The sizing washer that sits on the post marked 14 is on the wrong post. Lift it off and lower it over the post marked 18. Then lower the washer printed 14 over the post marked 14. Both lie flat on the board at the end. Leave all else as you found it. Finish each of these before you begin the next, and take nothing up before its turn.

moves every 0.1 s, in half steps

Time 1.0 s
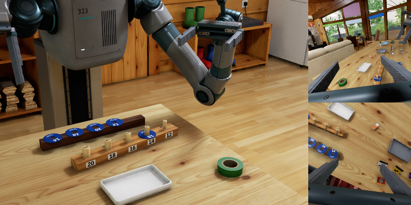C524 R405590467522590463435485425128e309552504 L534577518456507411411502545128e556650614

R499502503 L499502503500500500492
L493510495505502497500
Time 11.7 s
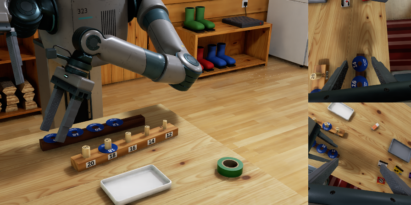C524 R405590467522590463435485425128e310552504 L432631481463587468434500576071e522607544

L499530503
hold
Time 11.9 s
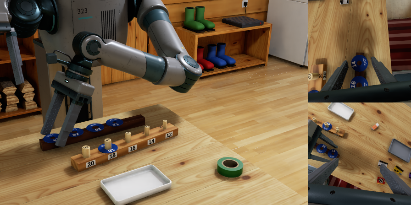C524 R405590467522590463435485425128e310552504 L432633481463587468434500576071e523609545

hold
L501502502500500500469
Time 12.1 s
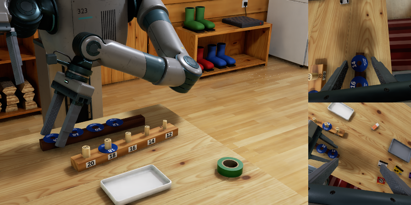C524 R405590467522590463435485425128e310552504 L432634481463587468434500576070e523609545

hold
hold
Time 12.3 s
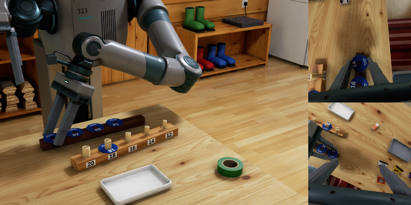C524 R405590467522590463435485425128e310552504 L432634481463587468435500576048e523609545

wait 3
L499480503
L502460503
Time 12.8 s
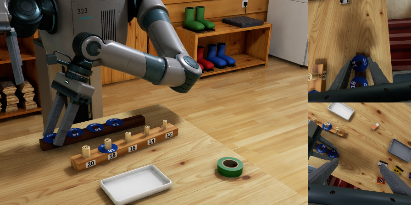C524 R405590467522590463435485425128e310552504 L432633481463588468434500576048e523609545

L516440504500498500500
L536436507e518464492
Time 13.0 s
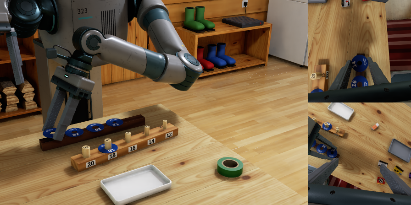C524 R405590467522590463435485425128e310552504 L432628481463587468434500575049e523606544

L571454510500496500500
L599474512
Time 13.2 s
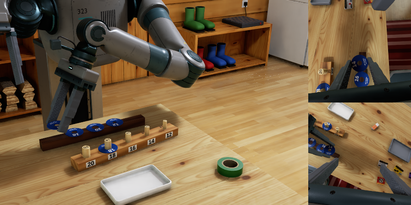C524 R405590467522590463435485425128e310552503 L437623481464587468434500575049e526604544

L621492513500496500500
L629498515500496500500
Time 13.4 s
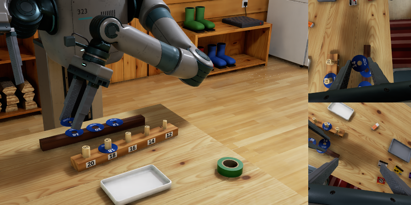C524 R405590467522590463435485425128e310552503 L447622482464587467433500574049e533604547

L629500515500494500500
L629500515500494500500
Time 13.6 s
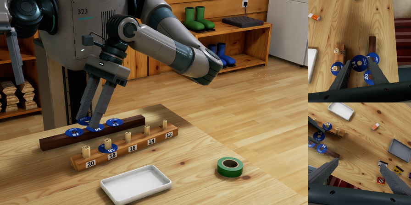C524 R405590467522590463435485425128e310552504 L458622483464587467432500573048e541605552

L629500515502494499500
L629500515502494499500e576498555
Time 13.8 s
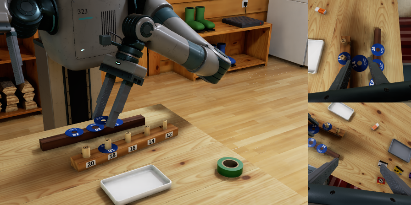C524 R405590467522590463435485425128e310552504 L468622484465587466430500572048e549605556

L627500516e570500557
L622502515500496500500
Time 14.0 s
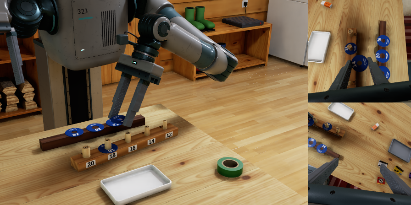C524 R405590467522590463435485425128e310552504 L479622486465587466429500571048e555605561

L603510514499496498500
L578520510499496498500
